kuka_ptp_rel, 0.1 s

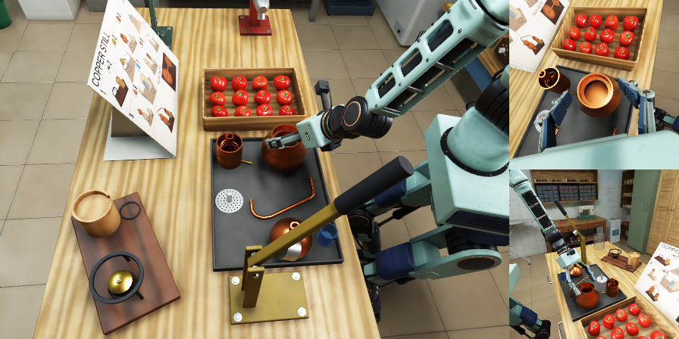R joints -40 23 -20 138 97 -28 145, 452 -11 938, 44 -45 -78, -71 -70 0, 104. Torso joints 375. Base. Camera 479 588 1597, 5 -58 -81, -98 -17 6

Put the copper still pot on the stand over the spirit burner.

PTP_REL {A1 0.04, A2 0.48, A3 -0.04, A4 -0.11, A5 -0.58, A6 0.18, A7 0.70}
